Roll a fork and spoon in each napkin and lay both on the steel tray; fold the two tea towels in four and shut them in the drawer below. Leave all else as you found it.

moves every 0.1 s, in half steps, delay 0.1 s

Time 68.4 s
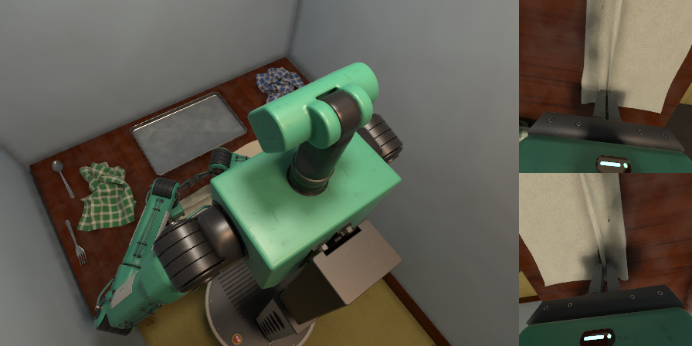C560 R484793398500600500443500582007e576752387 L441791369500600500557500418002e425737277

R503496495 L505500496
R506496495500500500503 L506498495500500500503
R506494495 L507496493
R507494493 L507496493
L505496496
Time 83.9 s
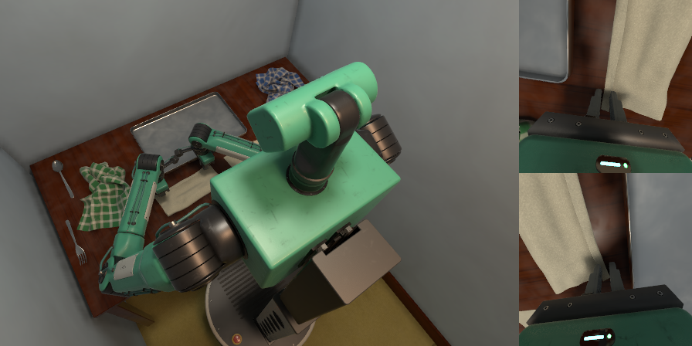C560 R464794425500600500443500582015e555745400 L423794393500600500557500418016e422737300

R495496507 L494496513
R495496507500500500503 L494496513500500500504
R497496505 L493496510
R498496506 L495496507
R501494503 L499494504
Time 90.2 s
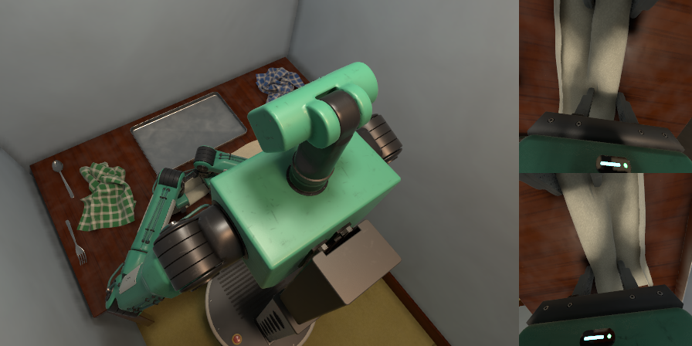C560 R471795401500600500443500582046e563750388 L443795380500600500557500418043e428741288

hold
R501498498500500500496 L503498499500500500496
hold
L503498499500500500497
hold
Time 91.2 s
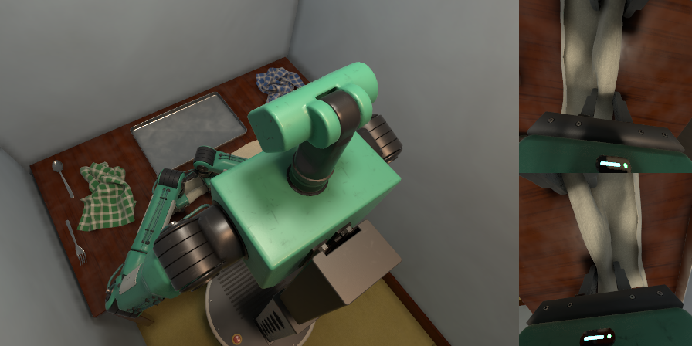C560 R471795401500600499443501582030e562750387 L443795380500600500557500418030e428741288

hold
hold
R503500499502500501496
hold
R503498499500500500496
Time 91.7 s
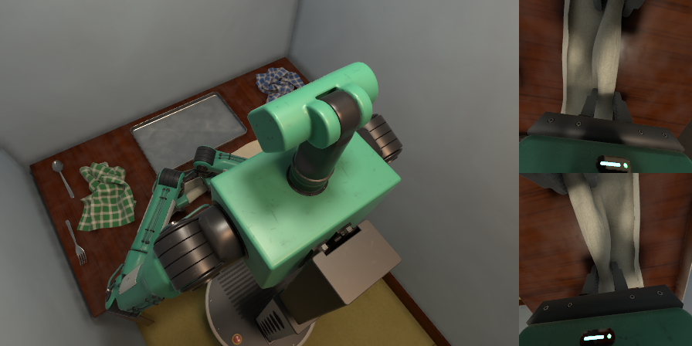C560 R471795401500600500443500582024e562750388 L443795380500600501557500418030e428741288

R500498500
R500500500500500500497
hold
R503498499500502500496
hold
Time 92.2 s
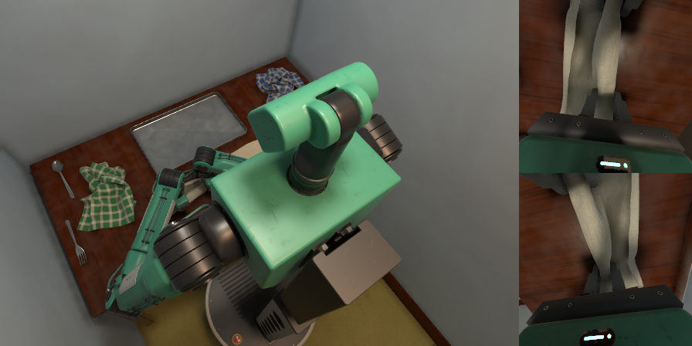C560 R470795401500600500443500582018e562750388 L443795380500600501558500418030e428741288

hold
hold
R502500501501500503496
hold
R502500501500500500500
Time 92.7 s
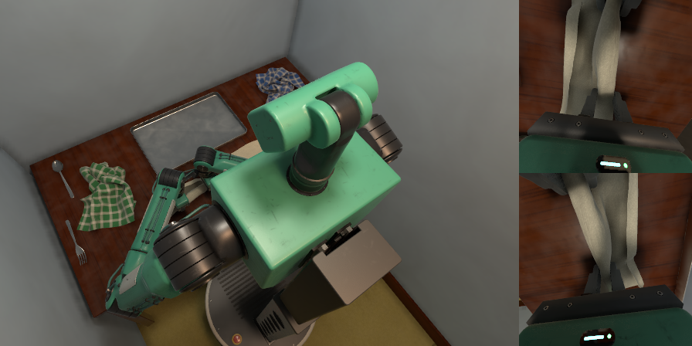C560 R471795401499600500443500582017e563750387 L443795380500600501558500418030e428741288

hold
hold
hold
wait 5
R502494501 L501494498
R501486503 L500486500
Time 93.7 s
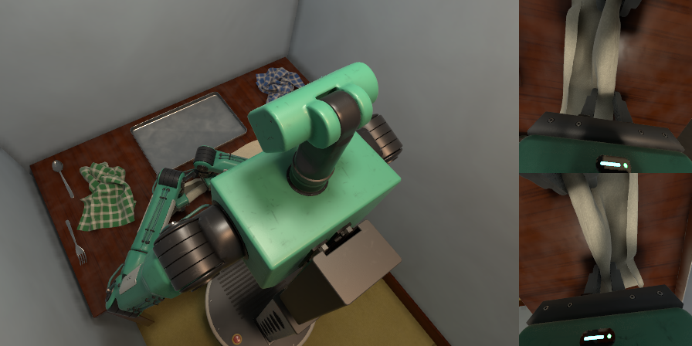C560 R471795401500600500443500582017e562750388 L443795380500600501558500418030e428741288

R497476508500500500506 L498476506
R494470508500500500506 L496470509
R494468508 L496470509
R493470510500500500506 L496470509
R494472513 L496472512
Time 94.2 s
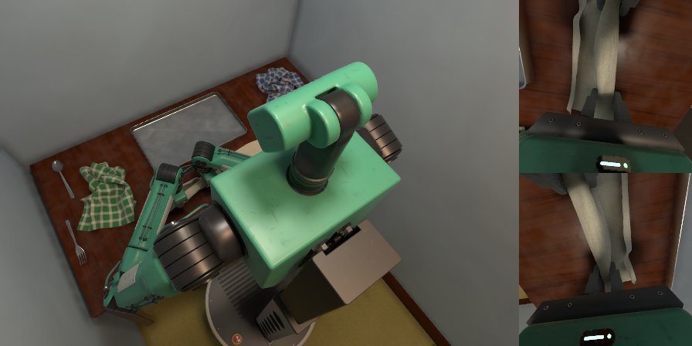C560 R469789403500600500443500582015e561749389 L442789382500600500557500418030e427740290

R495472514 L495472514
R496474517 L498474518
R496476519 L498476520
R500476522 L500476522
R501476523 L501476523
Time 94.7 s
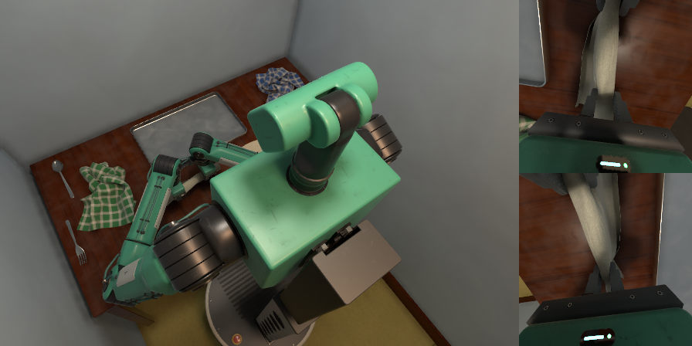C560 R468783407500600500443500582015e558748392 L441783386500600500557500418030e425739295

R502478526 L503478524
R501480527 L503480524
R501484523 L502484521
R501488516 L501488516
L503494507
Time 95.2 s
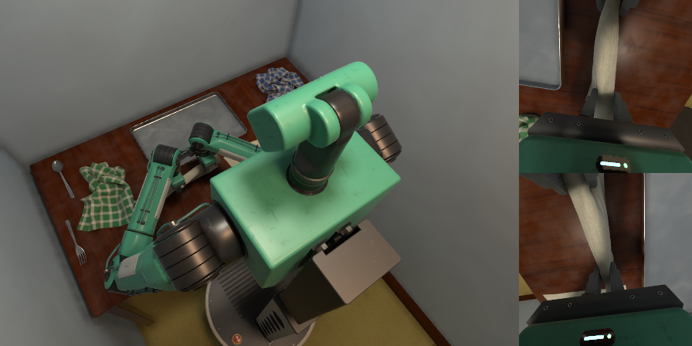C560 R467778413500600500443500582015e556746396 L441778392501600500558500418030e425739301

hold
R503498499
hold
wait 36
R505494511 L505494511
R507488522 L507488522
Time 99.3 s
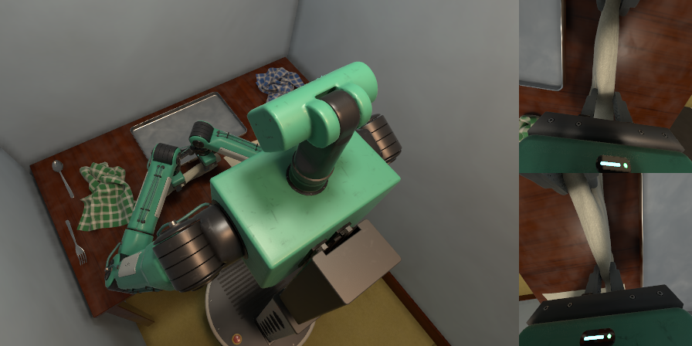C560 R468778414500600500443500582015e556746397 L441778393501600500557500418030e425739303

R510482538 L511482537
R513478548 L514478546
R512480552499502502500 L514478551
R511482551 L511482551
R511486551 L511486551
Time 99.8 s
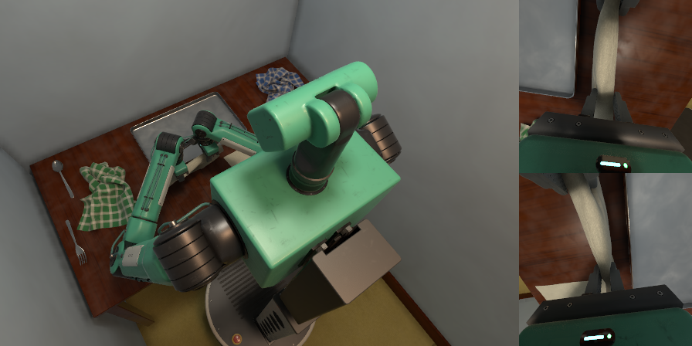C560 R470773425500600499443500582015e557744404 L443774404501600500558500418030e427738316

R510488553 L510490553
R509492555 L508494552
R509494555 L507494553e519492554
R507494556 L509494555
R506496555 L507496553
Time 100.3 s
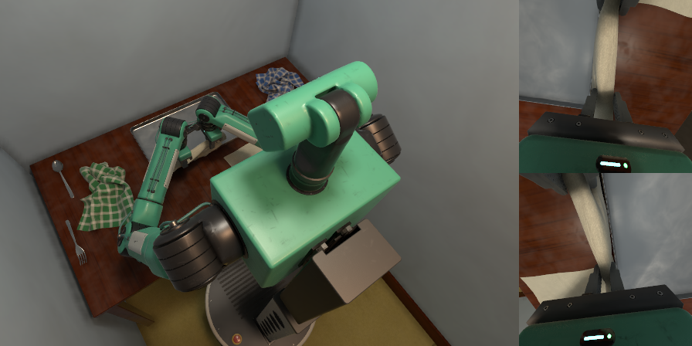C560 R472772439500600499443501582015e558740411 L445772418501600500557500418026e431736330

R504494554502502501500 L504498554501500503496
R503496541502502501506 L502498543
R502498521502500501506 L502496521500500500496
R501500503500500500506
R501498496501500498506 L501498496502500501496
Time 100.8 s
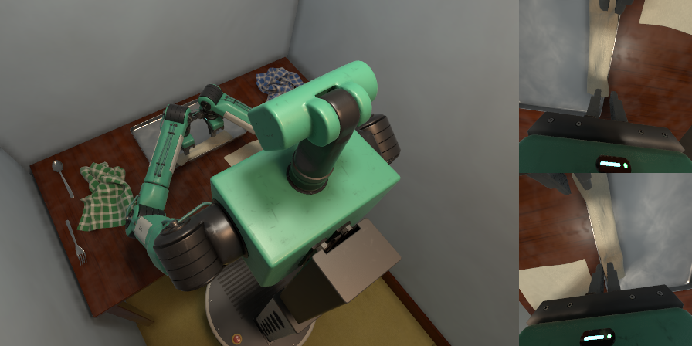C560 R472771450499600500444500583007e557738416 L445772429500600500557500418018e433733338

R501498496501500498506
R501498498500500500506 L501498498500500500496
R501498498500500500506
R501498498500500500490 L501498498500500500497
R501498498
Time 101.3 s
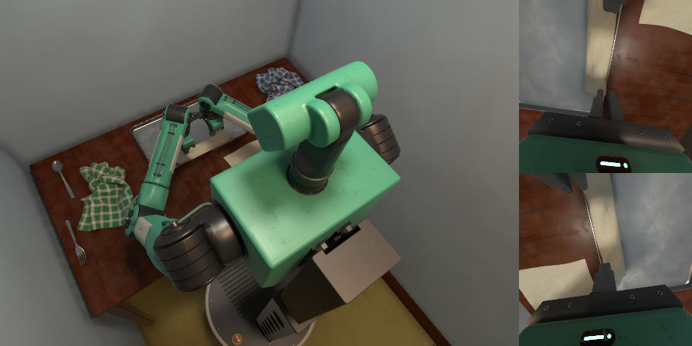C560 R472771450500600500444500583000e557738416 L445772428500600500557500418010e433733338

L501498498500500500497
R509498501 L493498493500496500508
R519498508 L479498485500488500500
R536498515500500500510 L459500474500480500514
R548498521500500500507 L443500466500470500500
